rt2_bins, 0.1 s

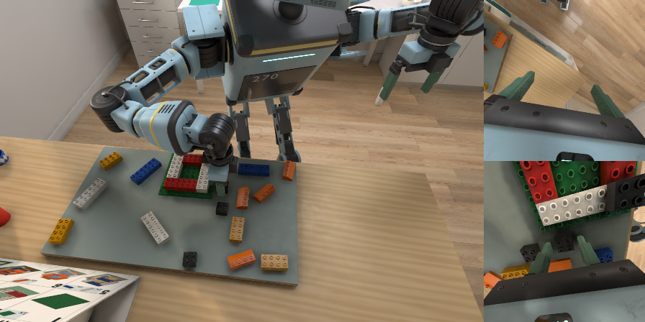R 453 -280 45, 0 0 -100, -94 35 0, 49. L 448 205 280, 0 0 -100, 0 100 0, 110. Base. Camera 889 -331 683, -61 15 -77, 24 97 0

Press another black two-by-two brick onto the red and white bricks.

0 128 128 127 128 128 128 140 128 128 128 128 128 128 0 128 128 128
